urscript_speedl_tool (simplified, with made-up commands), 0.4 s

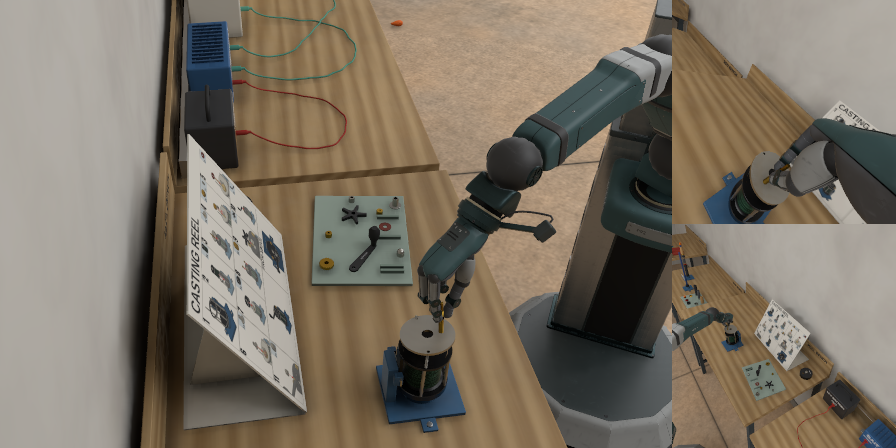R 157 783 692, 0 98 -19, -88 -10 -47, 0, tips 15 38 124, 16 55 126, 7 45 63. Base. Camera 969, 0 66 75, 100 0 0

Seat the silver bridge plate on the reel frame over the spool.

speedl(in_tool([0.006, 0.001, 0.002, -0.02, -0.01, -0.03]), a=5)
rq_move(255)
set_thumb([0.000, 0.000, 0.000])
set_index([0.000, 0.000, 0.000])
set_middle([0.000, 0.000, 0.000])
set_base([0.000, 0.000, 0.000])
